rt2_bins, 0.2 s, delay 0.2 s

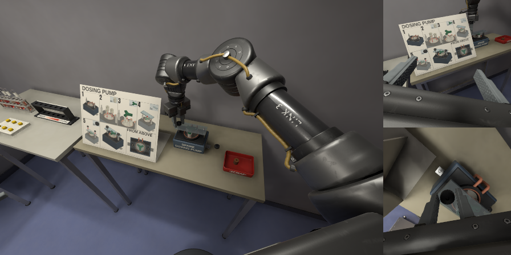R 656 -87 989, 0 0 -100, 40 -92 0, 32. L 446 468 1083, 63 -76 -15, -76 -56 -34, 110. Head -14 44. Camera 130 -19 1468, 70 -17 -70, -24 -97 0

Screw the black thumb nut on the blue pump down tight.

0 128 128 128 128 128 153 182 128 128 128 128 128 128 0 128 128
